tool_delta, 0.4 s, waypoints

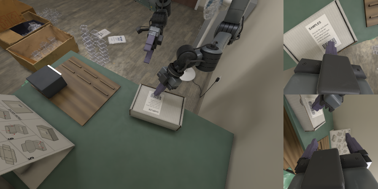R 59 427 475, -29 31 -91, -9 -95 -29, 94. L 115 518 327, -37 90 -22, -51 0 86, 0. Base. Camera 1457, 7 85 52, 100 -8 0

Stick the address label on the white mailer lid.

R500500500500500500500 L494460445515507473542 B500500500
